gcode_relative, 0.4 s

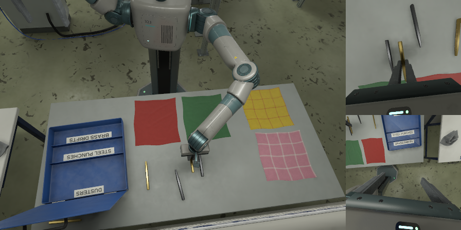R 432 -369 1490, 0 0 -100, 0 -100 0, 128. L 730 244 959, 0 0 -100, 22 -98 0, 13. Base. Camera 1045 143 2045, -45 -2 -89, -11 99 4

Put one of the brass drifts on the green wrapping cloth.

T1 G91 G1 X-0.1 Y0.5 Z0.1
T2 G91 G1 X-56.0 Y10.8 Z1.3 A0.1 B-0.3 C-14.6 S8.7
